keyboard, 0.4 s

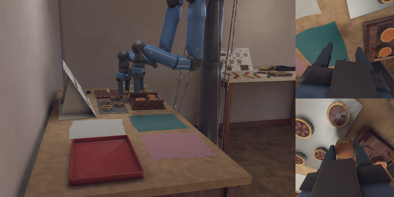R -145 386 1736, 0 100 0, 60 0 80, 52. L -46 320 1493, 0 100 0, 25 0 97, 64. Base. Camera 460, 0 24 97, 100 -1 0

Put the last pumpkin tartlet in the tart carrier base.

R> d45 w2 x2
